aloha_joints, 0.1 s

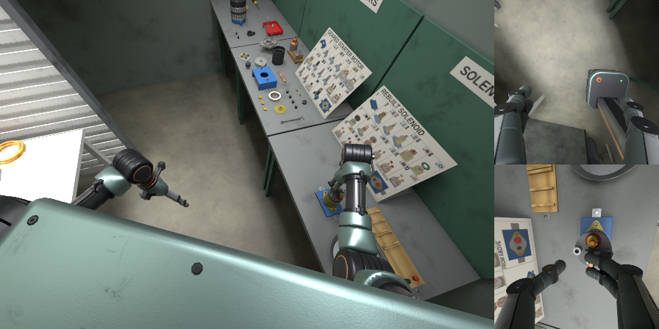R joints 16 -4 79 -17 -89 -123, 527 -262 936, 10 -23 -97, -53 81 -24, 28, tips 0 -25 146, 12 20 145, -12 21 145. L joints -27 44 123 38 -88 113, 292 360 979, 0 0 -100, 0 -100 0, 126, tips 0 75 145, 12 -74 147, -12 -74 147. Torso joints 915. Base. Camera 115 19 1660, 49 12 -86, 25 -97 0
[-0.466, 0.771, 2.149, 0.670, -1.543, 1.964, 1.00, 0.000, 0.075, 0.145, 0.012, -0.074, 0.147, -0.012, -0.074, 0.147, 0.279, -0.065, 1.377, -0.291, -1.556, -2.140, 0.22, 0.000, -0.025, 0.146, 0.012, 0.020, 0.145, -0.012, 0.021, 0.145, 0.915, 0.000, 0.000, 0.000]

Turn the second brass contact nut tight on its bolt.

[-0.460, 0.766, 2.148, 0.668, -1.550, 1.961, 1.00, 0.000, 0.075, 0.145, 0.012, -0.074, 0.147, -0.012, -0.074, 0.147, 0.315, -0.069, 1.304, -0.313, -1.589, -1.892, 0.29, 0.000, -0.025, 0.146, 0.012, 0.028, 0.148, -0.012, 0.030, 0.148, 0.915, 0.000, 0.000, 0.000]
